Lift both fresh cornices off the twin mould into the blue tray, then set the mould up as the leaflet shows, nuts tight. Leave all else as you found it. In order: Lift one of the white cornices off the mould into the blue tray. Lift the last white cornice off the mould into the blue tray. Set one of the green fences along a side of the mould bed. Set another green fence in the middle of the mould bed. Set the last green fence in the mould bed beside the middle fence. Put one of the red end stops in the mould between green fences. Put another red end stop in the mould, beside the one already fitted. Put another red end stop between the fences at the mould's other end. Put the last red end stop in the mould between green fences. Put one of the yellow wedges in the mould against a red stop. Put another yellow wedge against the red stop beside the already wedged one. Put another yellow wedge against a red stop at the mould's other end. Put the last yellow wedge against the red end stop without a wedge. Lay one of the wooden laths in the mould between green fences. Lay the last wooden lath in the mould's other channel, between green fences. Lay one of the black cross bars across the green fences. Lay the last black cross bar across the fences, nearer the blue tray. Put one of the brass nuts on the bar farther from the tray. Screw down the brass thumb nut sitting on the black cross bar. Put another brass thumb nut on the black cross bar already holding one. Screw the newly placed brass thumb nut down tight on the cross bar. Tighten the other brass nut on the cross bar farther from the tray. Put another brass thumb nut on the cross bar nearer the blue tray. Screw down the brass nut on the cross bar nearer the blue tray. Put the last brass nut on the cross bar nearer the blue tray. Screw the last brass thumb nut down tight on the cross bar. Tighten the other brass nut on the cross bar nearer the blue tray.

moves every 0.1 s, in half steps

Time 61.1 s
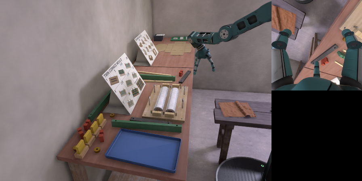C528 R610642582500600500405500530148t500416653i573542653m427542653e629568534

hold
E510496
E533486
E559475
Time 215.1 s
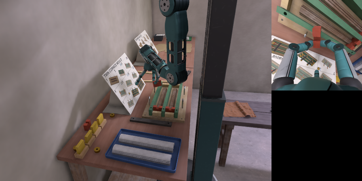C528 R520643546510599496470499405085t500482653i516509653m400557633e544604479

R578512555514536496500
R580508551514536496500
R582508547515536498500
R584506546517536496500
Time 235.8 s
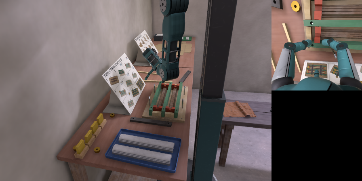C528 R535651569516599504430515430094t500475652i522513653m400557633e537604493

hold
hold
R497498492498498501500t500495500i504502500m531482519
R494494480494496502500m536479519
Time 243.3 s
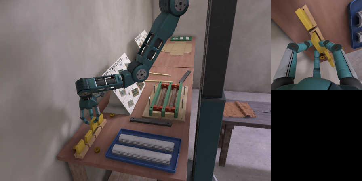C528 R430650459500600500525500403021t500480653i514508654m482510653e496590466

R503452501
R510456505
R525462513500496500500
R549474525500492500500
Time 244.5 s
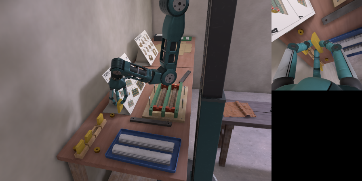C528 R466638480497600499527500404021t500480653i514508654m482510653e534604483

R580496577501528502500
R575496580500534500500
R571498583502536499500
R565498584501538497500
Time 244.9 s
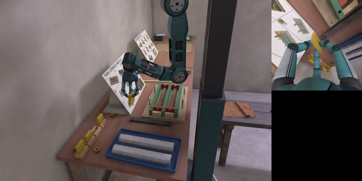C528 R482637497496600499506499400021t500480653i514508654m482510653e548604485

R561498585501538497500
R558498584501538497500
R558498584502538496500
R561498585502538496500
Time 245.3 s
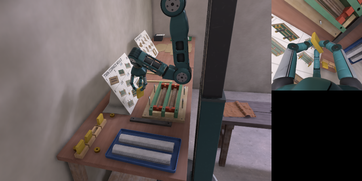C528 R497637516497600499476499403021t500480653i514508654m482510653e552604481

R563500583502538496500
R568500585502538496500
R573500584501538494500
R576502582501538494500
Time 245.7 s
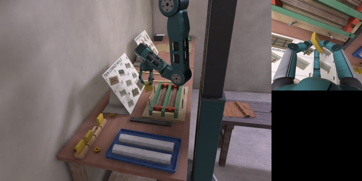C528 R511637533499600500451499413021t500480653i514508654m482510653e548604477

R580502577501538494500
R588502572502536496500
R593504564502534496500
R598504556501534497500
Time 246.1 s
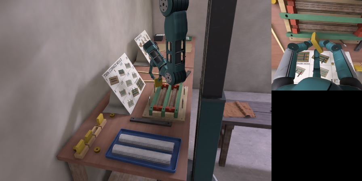C528 R529638547501600500430500429021t500480653i514508654m482510653e543604480

R599504551501536497500
R596506546500538500500
R590508545500538500500
R579508547501538502500
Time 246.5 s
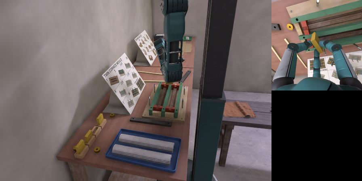C528 R549639556500600498414499450021t500480653i514508654m482510653e540605487

R566508548503538501500
R550510549502534499500
R533512545501528497500
R517512530501516497500
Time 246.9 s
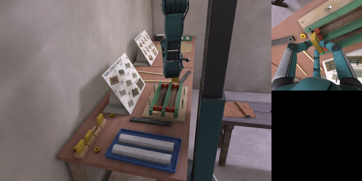C528 R560641566499600499404499472021t500480653i514508654m482510653e541603499

R507508515502508499500
R500504504
R500500500502500499500
hold
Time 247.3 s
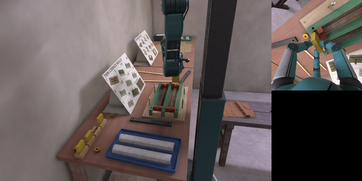C528 R561642568500600500403500475021t500480653i514508654m482510653e541603500

R500500500
hold
hold
hold
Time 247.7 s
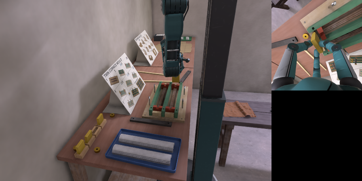C528 R561642568500600500403500475021t500480653i514508654m482510653e541603500

hold
R501502497
R501504497501500502500
R502508499
R500512500501500502500
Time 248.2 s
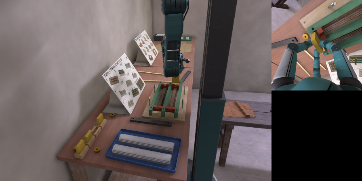C528 R561643568500600500403500475021t500480653i514508654m482510653e541603499

R499516498
R499518498
R501520497
R500524496
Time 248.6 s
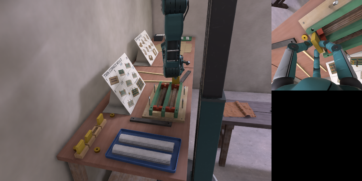C528 R561646567499600501403499475021t500480653i514508654m482510653e541603498

R500526496
R499526498
R499524498
R500520500
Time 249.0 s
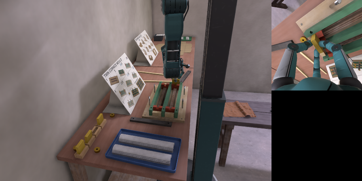C528 R561652567499600501403499475021t500480653i514508654m482510653e541604497

R500516500
hold
R500504500
hold
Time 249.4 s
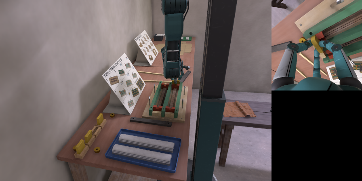C528 R561654567499600501403499475021t500480653i514508654m482510653e541604496

hold
Rt500488500i506504500m491505500
Rt500487498i509505500m491505499
Rt500489497i508505499m492505498
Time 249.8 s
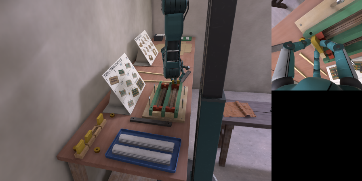C528 R561655567499600501403499475036t500469652i518511654m476514653e541604496

Rt500492499i507504500m492505499
Rt500498501i501501499m497502500
Rt500501502m499501501
Rt500503501i498499499
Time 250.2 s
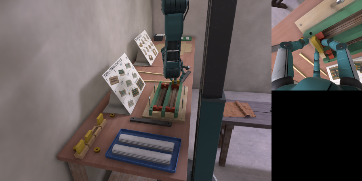C528 R561655567499600501403499475044t500467652i522512653m472516653e541604496

Rt500503500
hold
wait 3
R500496500t500501500i505503500m501499500
R500490500
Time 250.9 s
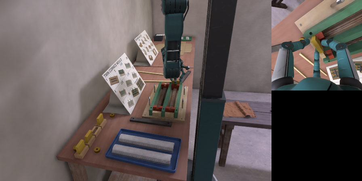C528 R561655567499600501403499475041t500469652i521512653m473516653e541604496

R500478500i505503500
R500468500
R496460500
R490458499500496500500
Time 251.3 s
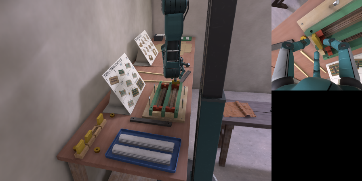C528 R560648567499600501403499475044t500470652i526515653m474515653e541604497

R477464498500488500500
R461474494499480498500
R443484489499472498500
R428490484499466498500
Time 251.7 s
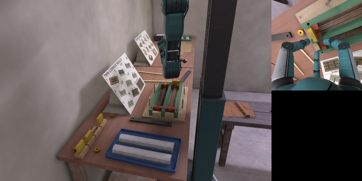C528 R553642566500600501407500463044t500470652i526515653m474515653e540604496

R416498475497464499500
R410502470497462499500
R407506462500462500500
R407508455500460500500
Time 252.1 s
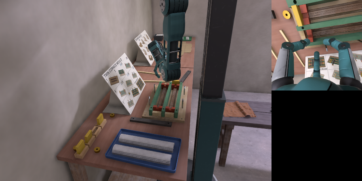C528 R535643560502600500421501439044t500470652i526515653m474515653e539604489

R407508448498460501500
R410506441498462501500
R411502435500462500500
R415502431500460500500
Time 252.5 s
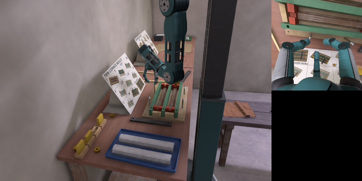C528 R518644549503600500438502422044t500470652i526515653m474515653e542605483

R421502425498460501500
R427502419498462501500
R432502415498462501500
R435502413500462500500
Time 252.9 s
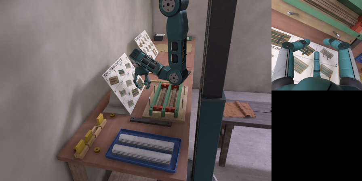C528 R501644532503600501466502406044t500470652i526515653m474515653e547604481

R442502409500460500500
R446502408500460500500
R452504405500462500500
R455504403499462498500
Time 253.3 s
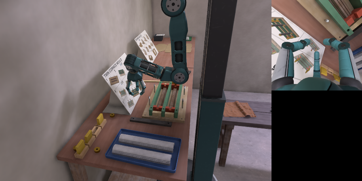C528 R490644513504600504493504400044t500470652i526515653m474515653e549604483

R457504402499462498500
R458504401499462498500
R460506400499462498500
R462506399499460498500
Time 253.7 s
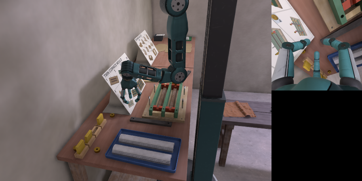C528 R481645492504600506521505402044t500470652i526515653m474515653e545604485

R459506398499460498500
R457506399499462498500
R454506401499462498500
R450508406497462499500
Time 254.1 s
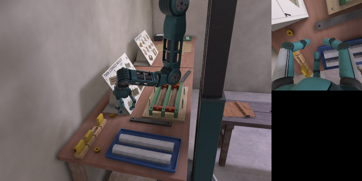C528 R473647472504600508547505412044t500470652i526515653m474515653e536604482

R445508409496460498500
R441508414496460498500
R432508423496462498500
R426508429496462500500
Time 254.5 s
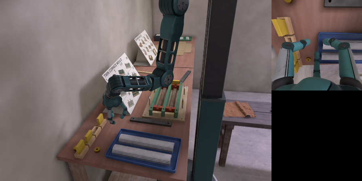C528 R461648454504600507570502429044t500470652i526515653m474515653e524602474

R419508440496462500500
R416508449494460502500
R413508463491462501500
R413508472492462503500
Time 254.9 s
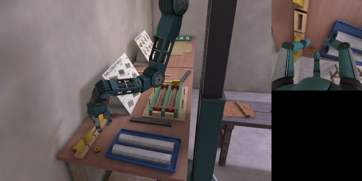C528 R443650443503600505587500451044t500470652i526515653m474515653e513598467

R418508483493464504500
R428506491493468504500
R450504499495480503500
R472502501497488502500
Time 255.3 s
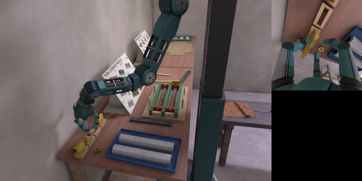C528 R429652440501600501596499471044t500470652i526515653m474515653e504594465

R488502500
hold
hold
hold
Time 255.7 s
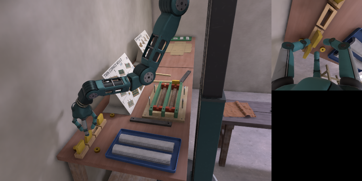C528 R427652440500600500596500473044t500470652i526515653m474515653e503593465

hold
R501502502
R501506502
R501516502
R504524502
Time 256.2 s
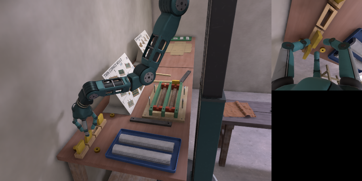C528 R427653440500600500596500473044t500470652i526515653m474515653e503594465

R501528502
R500528500
R500520500498502501500
R500510500
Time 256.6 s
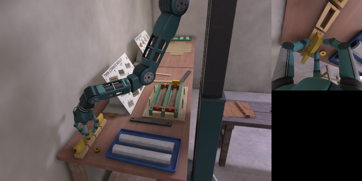C528 R428658440500600500596500473044t500470652i526515653m474515653e503594465

R500504500
hold
hold
Rt500509500i491495500m509495500
Rt500514501
